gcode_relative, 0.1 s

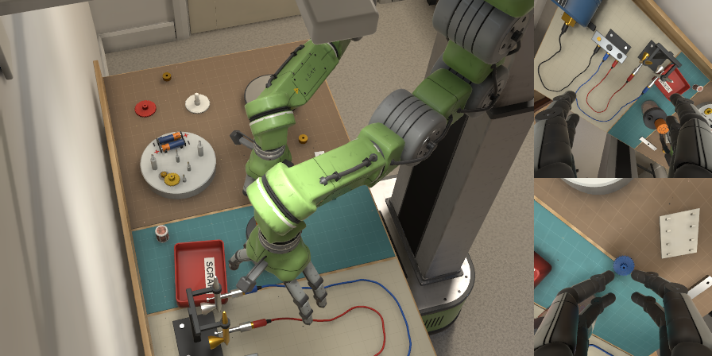R 387 112 58, 0 0 -100, -76 -65 0, 22, tips 18 -19 146, 18 19 147, -18 20 147, -18 -19 146. L 455 415 271, 0 0 -100, 60 -80 0, 126, tips 18 74 147, 18 -74 147, -18 -74 147, -18 74 147. Base. Camera 616 910 1347, -15 -54 -83, -97 26 1

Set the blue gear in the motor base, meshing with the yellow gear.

T1 G91 G1 X-1.1 Y0.0 Z-2.9 A0.0 B0.0 C0.0 S28.3
T1 M100 (thumb) 0.0 -5.0 0.0
T1 M100 (index) 0.0 4.2 -0.1
T1 M100 (middle) 0.0 3.9 0.1
T1 M100 (ring) 0.0 -4.1 -0.2
